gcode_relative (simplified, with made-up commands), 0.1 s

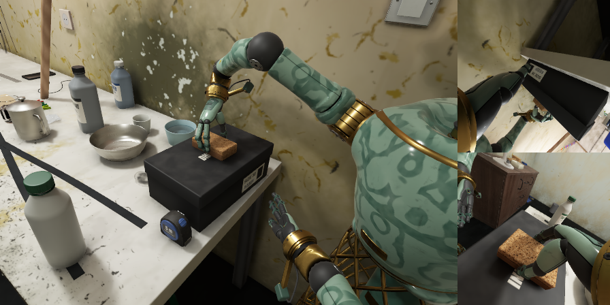R 305 -379 887, -17 26 -95, 85 53 0, 58, tips 13 6 105, 17 78 107, 4 76 105. L 279 -173 830, 62 -78 7, 75 62 23, 24, tips 47 -87 62, 22 -119 83, 4 -128 85. Camera 496 181 1235, -32 -78 -54, -94 34 7

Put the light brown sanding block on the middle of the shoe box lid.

T1 G91 G1 X0.0 Y-0.1 Z-0.8 A0.0 B0.0 C0.0 S43.4
T2 G91 G1 X0.0 Y0.0 Z0.0 A0.0 B0.0 C0.0 S24.0
